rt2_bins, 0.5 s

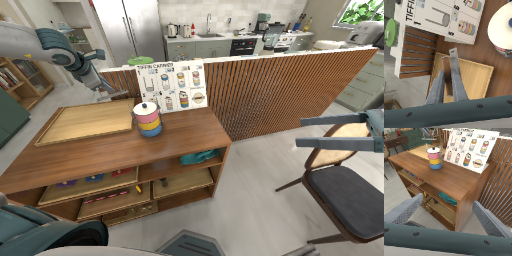R 465 -239 253, 31 78 -54, 88 -46 -16, 128. L 602 531 233, 61 21 -77, -49 -66 -57, 17. Base. Camera 134 19 517, 70 16 -69, 23 -97 0

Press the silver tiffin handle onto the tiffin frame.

0 128 128 128 128 128 128 0 122 41 138 129 127 102 255 128 128 128
